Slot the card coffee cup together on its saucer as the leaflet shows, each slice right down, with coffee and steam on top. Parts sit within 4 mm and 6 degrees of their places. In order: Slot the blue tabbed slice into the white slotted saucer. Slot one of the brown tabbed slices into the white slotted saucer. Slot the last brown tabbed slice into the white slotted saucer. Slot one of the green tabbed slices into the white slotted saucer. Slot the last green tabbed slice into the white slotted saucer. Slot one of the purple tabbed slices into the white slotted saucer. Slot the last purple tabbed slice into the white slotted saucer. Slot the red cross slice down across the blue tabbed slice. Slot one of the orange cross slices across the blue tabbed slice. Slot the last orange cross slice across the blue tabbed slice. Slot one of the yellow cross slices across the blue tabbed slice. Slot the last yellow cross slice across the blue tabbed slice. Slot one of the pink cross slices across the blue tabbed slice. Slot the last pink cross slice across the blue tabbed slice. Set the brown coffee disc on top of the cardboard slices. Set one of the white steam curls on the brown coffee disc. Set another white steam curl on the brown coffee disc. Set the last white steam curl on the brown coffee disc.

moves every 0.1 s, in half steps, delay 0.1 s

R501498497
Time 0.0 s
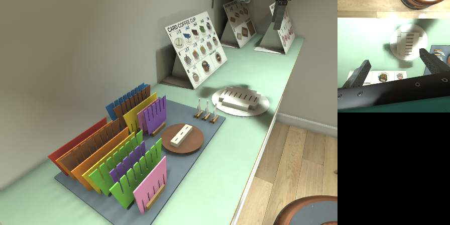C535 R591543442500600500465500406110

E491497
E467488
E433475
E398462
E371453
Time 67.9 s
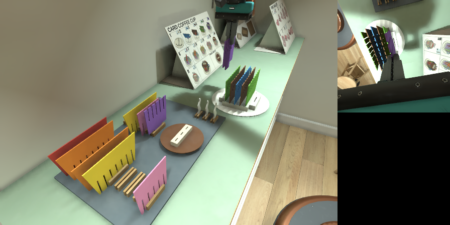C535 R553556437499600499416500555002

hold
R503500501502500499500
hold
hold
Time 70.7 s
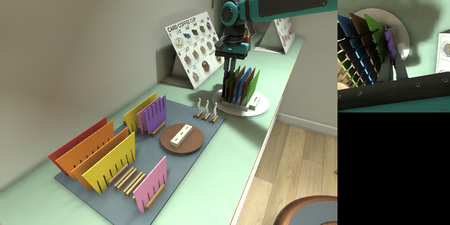C535 R554587440500600500416500555010

R477416479
R448432457
R419456438
R398482421
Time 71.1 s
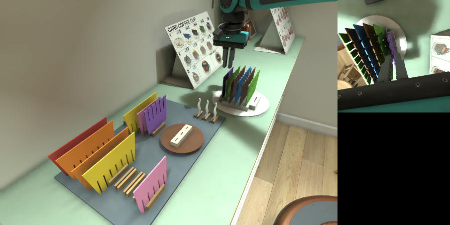C535 R548577435501600500416500555010

R386494414498500501504
R383498409
R382500407498502501500
R381500406
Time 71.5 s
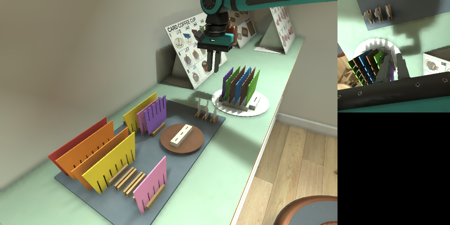C535 R531576422501600500416500555014

R381502406
R380502406
R381502408
R380502410
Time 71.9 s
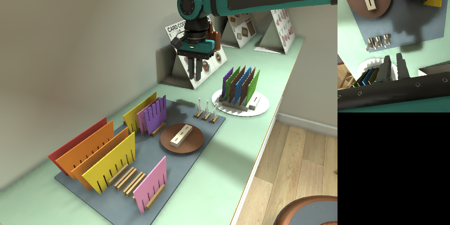C535 R513577409501600500417501555014

R381502408
R380502407
R384502409
R398502419499502503500
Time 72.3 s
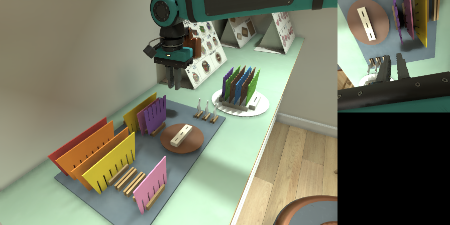C535 R494577395501600500417501555014

R416500436
R446500459
R473498477
R490500490500500500500
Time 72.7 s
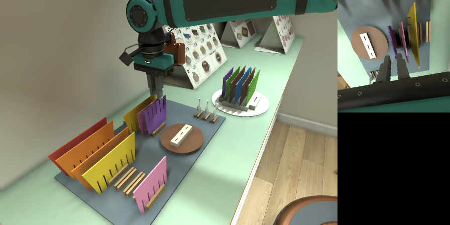C535 R484577387500600500417500556014

hold
R501498497
hold
R502500499
R502514499
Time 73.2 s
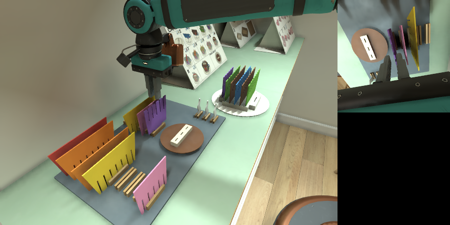C535 R483578387500600500417500556014

R502528499
R502540499
R502546499
R502544499
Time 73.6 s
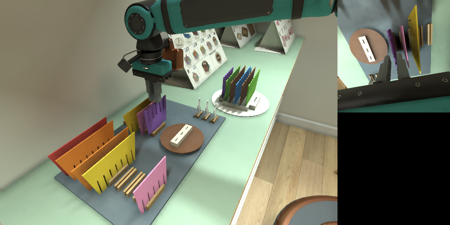C535 R483583387500600500417500556014

R502540499
R502528499
hold
hold
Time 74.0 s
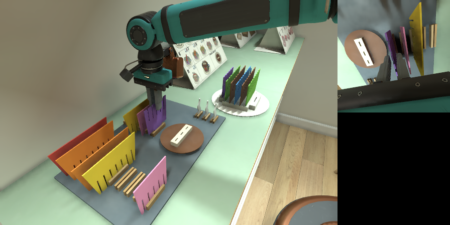C535 R483588387500600500417500556014

R502500499500500500486
hold
hold
hold
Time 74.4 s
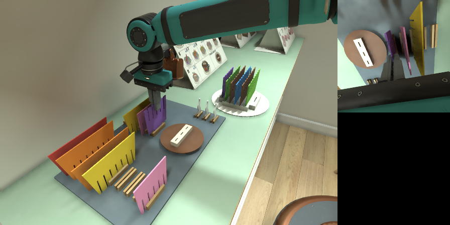C535 R483589387500600500417500556002

R502494499
R502474499
R502446499
R502408499
R502380499
R504362499
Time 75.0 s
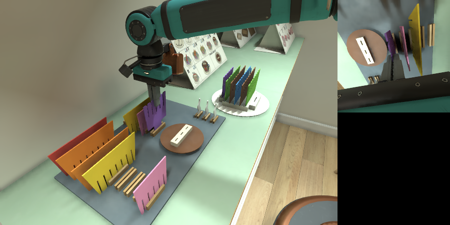C535 R483581387500600500417500556002

R511358502
R538374513
R569398523
R602432537
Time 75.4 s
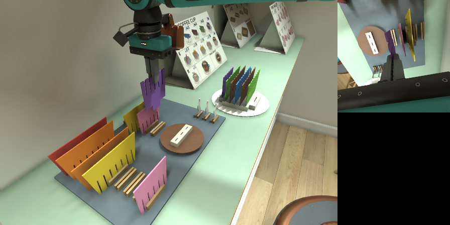C535 R486560387500600500417500556002

R622460545
R633480547
R637492550
R638496551
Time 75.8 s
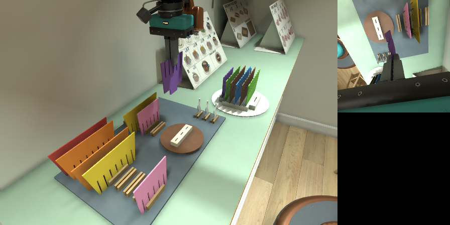C535 R503554394500600500417500556002

R640498550500498500500
R640498550
R639498549
R639498550
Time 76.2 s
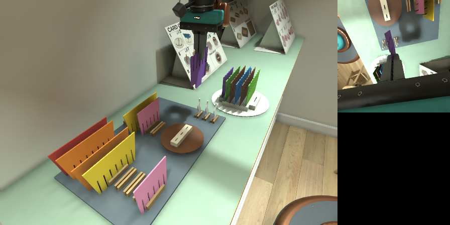C535 R524554402499600499417500555002

R638498550
R638498550
R638498550
R638498550
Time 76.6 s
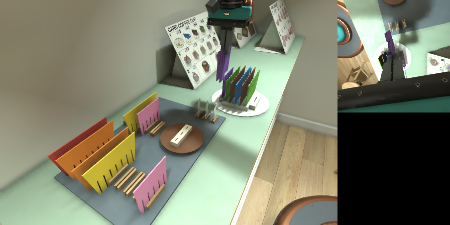C535 R545554410499600499417500555002

R638498550502498499500
R636500550
R632504547
R612514539
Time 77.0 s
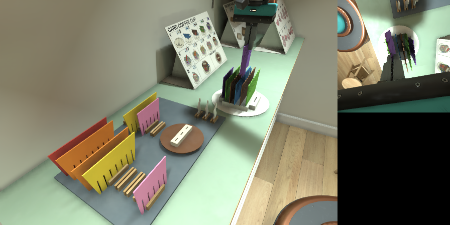C535 R566554418499600499416499555002

R587524532
R555524519
hold
hold
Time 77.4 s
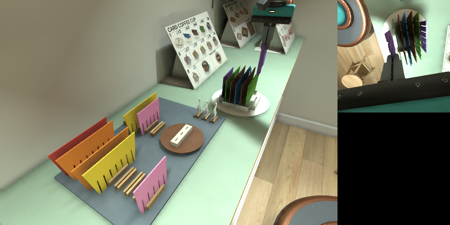C535 R578557423499600499416500555002

hold
R503498498
hold
hold
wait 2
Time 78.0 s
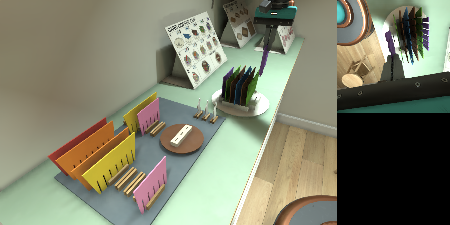C535 R579558423500600500416500555002

R501498494
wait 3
R501496497
hold
hold
R501534497
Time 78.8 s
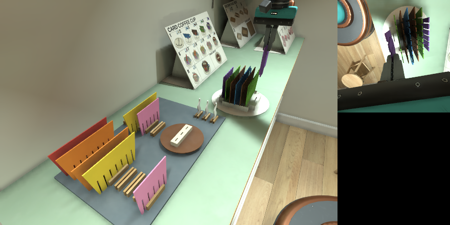C535 R579558423500600500416500555002

R502570499
R502602499
R502610499
R502602499502500499500
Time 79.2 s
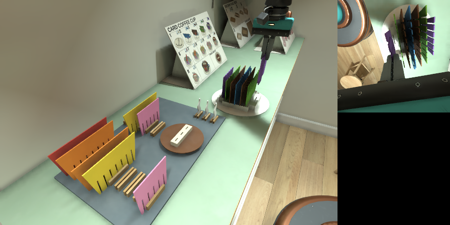C535 R579570423500600499416500554002

R502586499
R502564499
R501544497
R501532497
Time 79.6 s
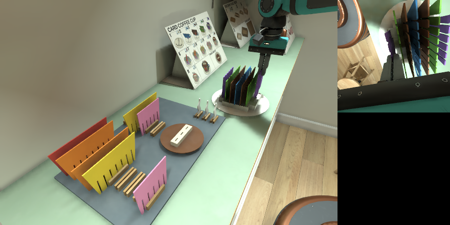C535 R579582423500600500416500554002

R501528497
R501530497
R501532497
R501526497
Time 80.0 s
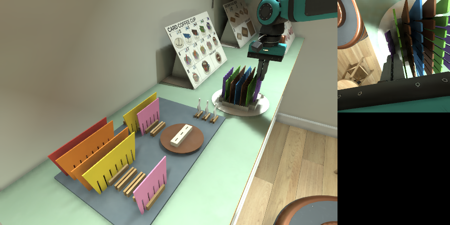C535 R579587423500600500416500555002

hold
hold
hold
hold
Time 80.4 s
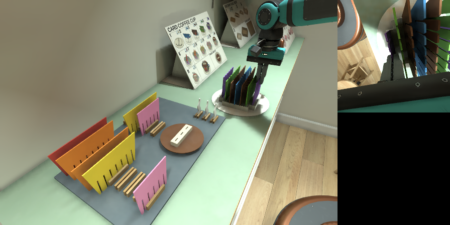C535 R579589423500600500416500554002

R502498496500500500514
R502498496500500500508
hold
R502498499
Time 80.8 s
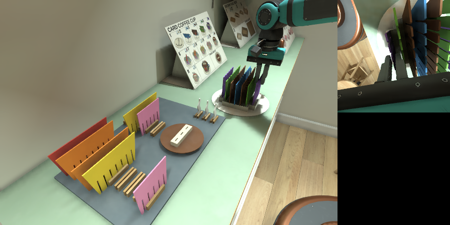C535 R579589423500600500416500554010

R502494499
R502474499
R498452497
R485428491
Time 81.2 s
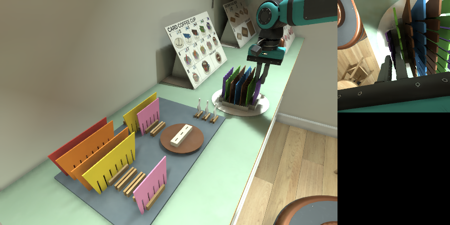C535 R579587423500600500416500554010

R465420482
R432434468505500497500
R399458456508500495500
R376480445512500492500
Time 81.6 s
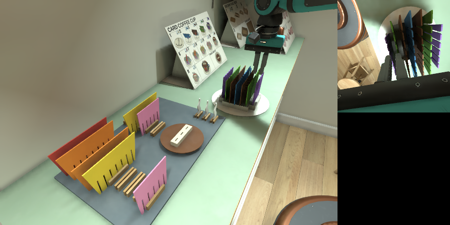C535 R571577419502600502416500555010

R365492440512500492504
R363496438512500492500
R361498437513500494500
R361498437513500494500
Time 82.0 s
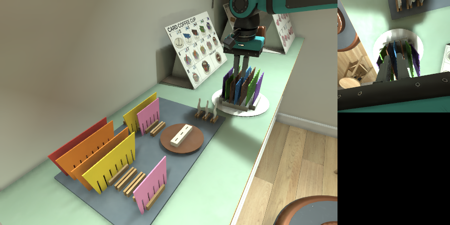C535 R551576411507599509416501555014

R360498436513500494500
R359500436510500493500
R359498437510502493500
R359498438511500495500
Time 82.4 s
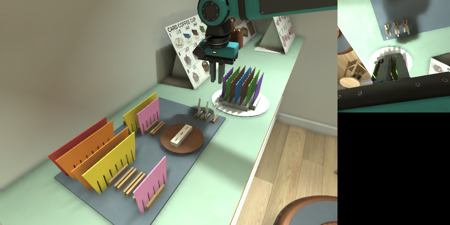C535 R529576402511598515416501555014

R359498438513502494500
R360498438513500493500
R360500438511500492500
R361498438512500493500
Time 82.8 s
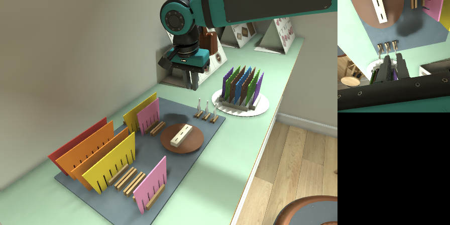C535 R508576392515597522417501555014

R361498439512500493500
R362498438511500494500
R362498438511500494500
R362498439510500493500
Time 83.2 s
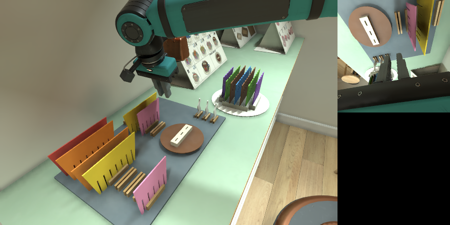C535 R486576383519594528417500555014

R361498439511500492500
R360498438512500493500
R360498439512502493500
R361496438512502493500
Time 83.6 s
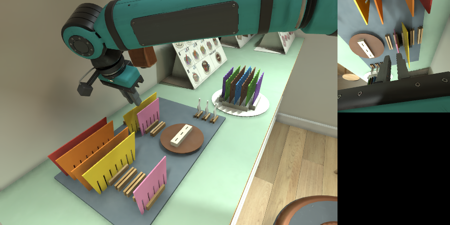C535 R465575374523591533417500556014

R362498440512500493500
R366502443512500493500
R374508445512500493500
R397524455511500494500
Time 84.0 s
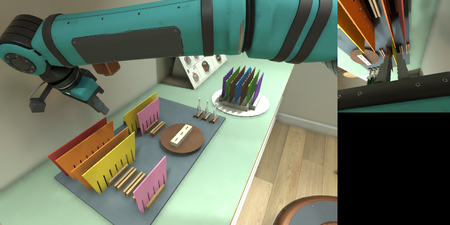C535 R444576365527588539417500556014

R424538466
R456536481
R478522492500500500500
R493508498
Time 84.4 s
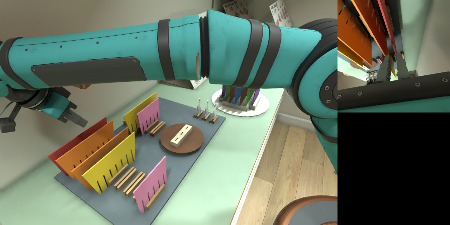C535 R434581361528586542417500556014

hold
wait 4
R503496503
R504496505
hold
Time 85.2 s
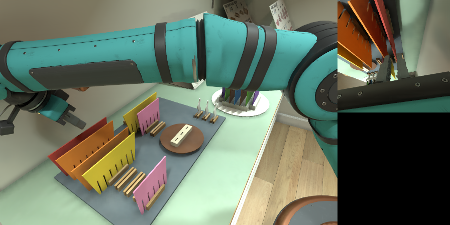C535 R433581361528586542417500556014

hold
hold
hold
R504512502
R504528502
